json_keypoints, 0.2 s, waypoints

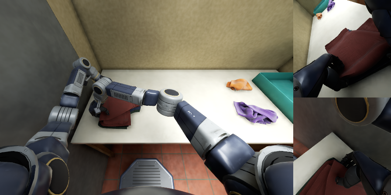R 406 270 71, 1 -19 -98, -8 98 -19, 40, tips 15 19 125, 21 74 125, 4 74 125, -13 74 121, -27 76 109. L 590 286 71, -1 16 -99, -8 98 16, 40, tips 15 -19 125, 21 -74 125, 4 -74 126, -13 -74 122, -28 -76 109. Base. Head 0 52. Camera 110 3 619, 62 0 -79, 0 -100 0
{"right": {"points": [404.3, 292.8, 188.6, 408.3, 240.2, 76.7, 403.3, 299.3, 65.1], "thumb": [14.9, 18.9, 124.8], "index": [21.0, 74.2, 125.3], "middle": [4.1, 74.4, 125.1], "ring": [-12.6, 74.4, 121.4], "little": [-27.4, 76.4, 109.1]}, "left": {"points": [590.6, 265.8, 189.1, 587.1, 315.0, 75.7, 592.0, 256.0, 65.8], "thumb": [15.1, -19.0, 124.5], "index": [20.8, -74.0, 125.5], "middle": [4.2, -74.1, 125.6], "ring": [-12.9, -74.2, 121.5], "little": [-27.9, -76.3, 109.0]}, "base": [0.0, 0.0, 0.000], "head": [-0.001, 0.902]}

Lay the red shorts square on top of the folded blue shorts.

{"right": {"points": [404.5, 287.5, 203.6, 408.4, 239.9, 89.5, 403.4, 299.2, 80.4], "thumb": [14.9, 18.4, 124.9], "index": [21.0, 74.1, 125.3], "middle": [4.1, 74.2, 125.0], "little": [-27.5, 76.5, 109.1]}, "left": {"points": [590.9, 265.7, 201.1, 587.4, 314.9, 87.6, 592.3, 256.2, 77.8], "thumb": [14.9, -18.7, 124.2], "index": [20.9, -74.3, 125.3], "middle": [4.3, -75.0, 126.0], "ring": [-12.9, -74.3, 121.5], "little": [-27.7, -75.8, 109.3]}, "base": [0.0, -0.2, 0.000]}
